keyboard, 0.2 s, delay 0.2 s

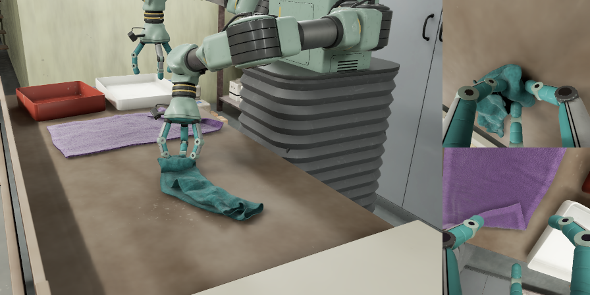R -201 286 1359, 0 100 -1, -37 1 93, 107, tips 0 -62 147, 53 31 147, -53 31 147. L -89 417 964, -2 91 -42, 5 42 91, 33, tips 0 23 146, 22 -12 147, -22 -13 147. Base. Camera 440, 1 37 93, 100 -2 0

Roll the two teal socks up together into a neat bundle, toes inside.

L> f2 x15 thumb 0 -2 -1 index -2 1 -1 middle 3 1 -1
